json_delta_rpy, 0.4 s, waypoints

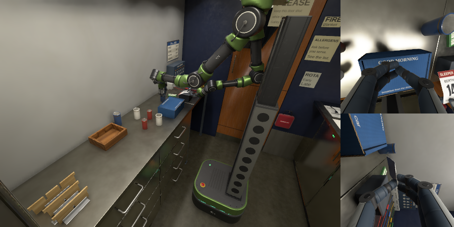R 476 -190 1023, 98 -16 -15, 15 1 99, 0, tips 0 -7 145, 12 6 147, -12 6 147. L 632 15 1029, 0 -20 -98, -9 -97 20, 0, tips 0 4 145, 12 -5 146, -12 -4 147. Base. Camera 36 1093 1580, 38 -77 -51, -89 -45 2

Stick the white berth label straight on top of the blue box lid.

{"right": {"position": {"x": 37.0, "y": 122.0, "z": 2.1}, "rotation": {"roll": 0.1, "pitch": 2.2, "yaw": 1.1}, "thumb": {"thumb_x": 0.0, "thumb_y": 4.4, "thumb_z": -1.7}, "index": {"index_x": 0.0, "index_y": -4.1, "index_z": -1.7}, "middle": {"middle_x": 0.0, "middle_y": -3.9, "middle_z": -1.5}}, "left": {"position": {"x": -0.9, "y": 0.6, "z": 0.2}, "rotation": {"roll": -0.1, "pitch": 0.0, "yaw": 0.0}, "thumb": {"thumb_x": 0.0, "thumb_y": -1.8, "thumb_z": -0.3}, "index": {"index_x": 0.0, "index_y": 1.2, "index_z": -0.4}, "middle": {"middle_x": 0.0, "middle_y": 1.9, "middle_z": -0.7}}, "base": {"forward": -0.1, "left": -0.1, "turn_left": 0.0}}
